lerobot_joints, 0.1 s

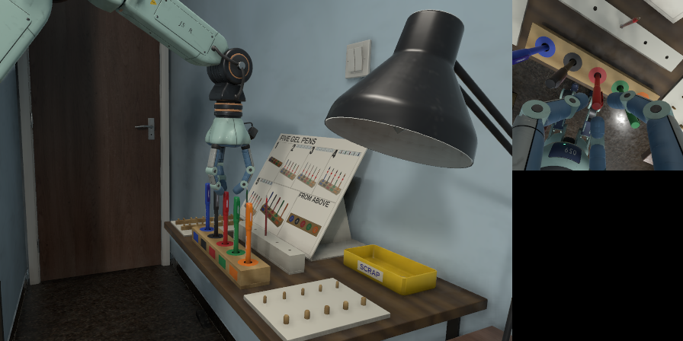R joints 2 14 92 1 62 100, 481 -11 163, 0 1 -100, -20 -98 -1, 26, tips 0 -21 146, 19 11 146, -18 10 146. Torso joints 155. Base. Camera 31 -698 309, 60 79 -13, 79 -61 2
{"j1.pos": 1.7, "j2.pos": 14.5, "j3.pos": 92.1, "j4.pos": 1.1, "j5.pos": 62.4, "j6.pos": 99.6, "grip.pos": 19, "thumb_x.pos": 0.0, "thumb_y.pos": -21.0, "thumb_z.pos": 146.4, "index_x.pos": 18.6, "index_y.pos": 10.6, "index_z.pos": 146.2, "middle_x.pos": -18.3, "middle_y.pos": 10.4, "middle_z.pos": 146.3, "t1.pos": 155.0, "forward.pos": 0.0, "left.pos": 0.0, "turn_left.pos": 0.0}

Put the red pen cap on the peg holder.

{"j1.pos": 1.6, "j2.pos": 15.5, "j3.pos": 93.6, "j4.pos": 1.1, "j5.pos": 59.8, "j6.pos": 99.6, "grip.pos": 19, "thumb_x.pos": 0.0, "thumb_y.pos": -21.9, "thumb_z.pos": 146.4, "index_x.pos": 18.8, "index_y.pos": 10.6, "index_z.pos": 146.2, "middle_x.pos": -18.2, "middle_y.pos": 10.4, "middle_z.pos": 146.3, "t1.pos": 155.0, "forward.pos": 0.0, "left.pos": 0.0, "turn_left.pos": 0.0}
